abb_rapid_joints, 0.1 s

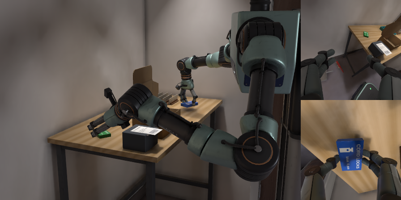R joints 6 66 49 57 -80 6, 318 -772 47, -11 -13 -98, 75 -66 0, 51, tips 0 -34 145, 12 34 146, -12 34 146. L joints 1 40 119 75 -60 70, 520 204 210, 55 -67 -51, -68 -70 19, 78, tips 0 48 146, 12 -47 147, -12 -47 147. Torso joints 723. Base. Camera 211 1190 537, 17 -96 -24, -99 -17 -1
T_ROB_R: MoveAbsJ [6.3,66.1,49.2,57.2,-80.2,5.9], vmax, fine, tool0;
T_ROB_R: g_MoveTo 50.5;
T_ROB_R: Set_thumb [0.0,-34.0,145.1];
T_ROB_R: Set_index [11.5,33.7,146.3];
T_ROB_R: Set_middle [-11.5,33.6,146.3];
T_ROB_L: MoveAbsJ [0.5,40.4,119.5,74.7,-60.5,70.2], vmax, fine, tool0;
T_ROB_L: g_MoveTo 77.8;
T_ROB_L: Set_thumb [0.0,47.9,145.8];
T_ROB_L: Set_index [11.5,-47.1,146.7];
T_ROB_L: Set_middle [-11.5,-47.1,146.7];
Set_torso [723.3];
Set_base [0.0,0.0,0.0];

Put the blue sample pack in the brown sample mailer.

T_ROB_R: MoveAbsJ [-2.6,72.3,63.8,65.1,-81.8,12.3], vmax, fine, tool0;
T_ROB_R: g_MoveTo 35.6;
T_ROB_R: Set_thumb [0.0,-20.4,142.2];
T_ROB_R: Set_index [11.5,23.0,144.4];
T_ROB_R: Set_middle [-11.5,22.9,144.4];
T_ROB_L: MoveAbsJ [0.6,40.3,119.4,74.7,-60.5,70.2], vmax, fine, tool0;
T_ROB_L: g_MoveTo 78.5;
T_ROB_L: Set_thumb [0.0,48.2,145.8];
T_ROB_L: Set_index [11.5,-47.3,146.7];
T_ROB_L: Set_middle [-11.5,-47.3,146.7];
Set_base [-0.2,0.1,0.0];
